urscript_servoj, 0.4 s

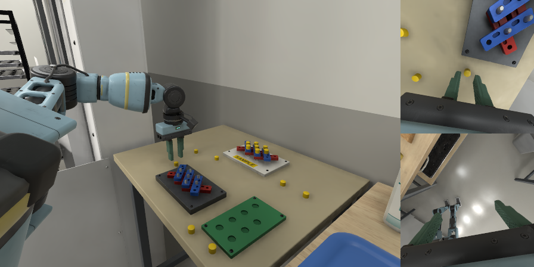R joints 11 126 38 100 -52 99 -150, 415 -379 296, 0 0 -100, 0 -100 0, 110. L joints 90 117 -75 97 100 -80 -73, 232 689 41, -1 0 -100, -81 -58 1, 27. Torso joints 406. Base. Camera 317 -4 388, 0 93 -36, 100 -1 -2
servoj([0.1922, 2.2059, 0.6616, 1.7396, -0.9081, 1.7343, -2.6165]) # right
rq_move(0) # right
servoj([1.5777, 2.0356, -1.3172, 1.6914, 1.7538, -1.3942, -1.2821]) # left
rq_move(193) # left
set_torso([0.406])
set_base([0.000, 0.000, 0.0000])

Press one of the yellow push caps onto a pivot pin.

servoj([1.5719, 2.0266, -1.3564, 1.6925, 1.7481, -1.3490, -1.2792]) # left
